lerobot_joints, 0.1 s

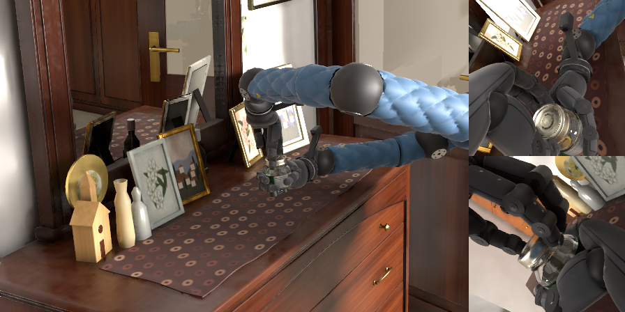R joints 61 -17 -55 44 -57 35 -172, 518 302 112, -51 86 4, 85 52 -7, 18, tips 17 32 120, 26 76 124, 6 56 121, -14 43 56. L joints -47 128 50 89 139 -54 -41, 544 273 154, -8 -2 -100, -49 87 2, 39, tips 9 -20 123, 26 -77 125, 6 -75 124, -14 -43 56. Torso joints 344. Camera -296 1724 688, 52 -80 -30, -84 -53 -5
{"right_j1.pos": 61.1, "right_j2.pos": -16.9, "right_j3.pos": -55.5, "right_j4.pos": 44.1, "right_j5.pos": -57.2, "right_j6.pos": 34.8, "right_j7.pos": -172.0, "right_grip.pos": 18, "right_thumb_x.pos": 16.7, "right_thumb_y.pos": 31.9, "right_thumb_z.pos": 119.8, "right_index_x.pos": 26.2, "right_index_y.pos": 76.1, "right_index_z.pos": 124.0, "right_middle_x.pos": 5.6, "right_middle_y.pos": 56.1, "right_middle_z.pos": 121.1, "right_ring_x.pos": -13.6, "right_ring_y.pos": 42.9, "right_ring_z.pos": 56.5, "left_j1.pos": -47.4, "left_j2.pos": 128.4, "left_j3.pos": 49.8, "left_j4.pos": 89.4, "left_j5.pos": 138.8, "left_j6.pos": -54.4, "left_j7.pos": -41.3, "left_grip.pos": 41, "left_thumb_x.pos": 9.4, "left_thumb_y.pos": -19.9, "left_thumb_z.pos": 122.6, "left_index_x.pos": 26.2, "left_index_y.pos": -76.5, "left_index_z.pos": 124.5, "left_middle_x.pos": 5.6, "left_middle_y.pos": -75.0, "left_middle_z.pos": 124.4, "left_ring_x.pos": -13.6, "left_ring_y.pos": -42.7, "left_ring_z.pos": 56.3, "t1.pos": 343.7}

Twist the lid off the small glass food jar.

{"right_j1.pos": 61.0, "right_j2.pos": -16.6, "right_j3.pos": -56.0, "right_j4.pos": 44.9, "right_j5.pos": -57.6, "right_j6.pos": 33.4, "right_j7.pos": -171.1, "right_grip.pos": 1, "right_thumb_x.pos": 22.6, "right_thumb_y.pos": 71.9, "right_thumb_z.pos": 99.1, "right_index_x.pos": 26.3, "right_index_y.pos": 64.2, "right_index_z.pos": 123.2, "right_middle_x.pos": 5.6, "right_middle_y.pos": 40.2, "right_middle_z.pos": 113.7, "right_ring_x.pos": -13.5, "right_ring_y.pos": 42.9, "right_ring_z.pos": 56.3, "left_j1.pos": -44.1, "left_j2.pos": 127.4, "left_j3.pos": 46.5, "left_j4.pos": 93.4, "left_j5.pos": 135.9, "left_j6.pos": -49.5, "left_j7.pos": -32.8, "left_grip.pos": 24, "left_thumb_x.pos": 28.2, "left_thumb_y.pos": -72.9, "left_thumb_z.pos": 95.6, "left_index_x.pos": 23.3, "left_index_y.pos": -45.5, "left_index_z.pos": 114.6, "left_middle_x.pos": 5.6, "left_middle_y.pos": -46.6, "left_middle_z.pos": 112.3, "left_ring_x.pos": -13.4, "left_ring_y.pos": -42.7, "left_ring_z.pos": 56.0, "t1.pos": 343.8}
